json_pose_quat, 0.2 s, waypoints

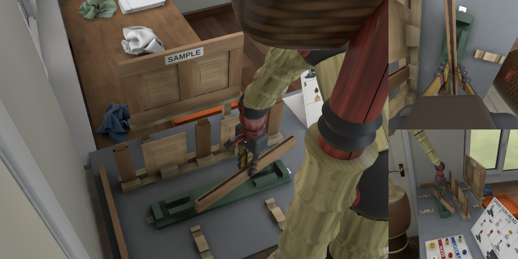R 478 -3 909, -1 -1 -100, -94 -34 1, 18. Camera -162 338 1841, 67 -18 -72, -29 -95 -4
{"arm": {"position": [0.478, -0.003, 0.909], "rotation": [0.007, 0.818, -0.575, 0.001], "gripper": 0.018}}

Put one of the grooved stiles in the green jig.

{"arm": {"position": [0.479, 0.047, 0.903], "rotation": [0.003, 0.770, -0.638, -0.001], "gripper": 0.000}}
